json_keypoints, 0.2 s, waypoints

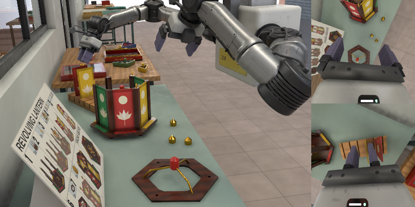R 612 -395 213, 52 21 -83, 39 -92 0, 27. L 402 194 350, 23 -54 -81, -97 -4 -24, 94. Base. Camera 768 1149 548, -28 -90 -35, -95 31 -3
{"right": {"points": [550.2, -420.5, 312.8, 603.2, -373.3, 213.3, 621.4, -416.6, 213.5]}, "left": {"points": [374.8, 258.5, 447.7, 346.7, 191.8, 336.4, 457.2, 196.1, 364.3]}, "base": [0.0, 0.0, 0.000]}

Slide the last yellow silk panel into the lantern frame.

{"right": {"points": [550.2, -420.8, 312.9, 603.3, -373.3, 213.5, 621.4, -416.6, 213.6]}, "left": {"points": [374.9, 258.3, 447.8, 346.8, 191.5, 336.4, 457.3, 195.9, 364.3]}}
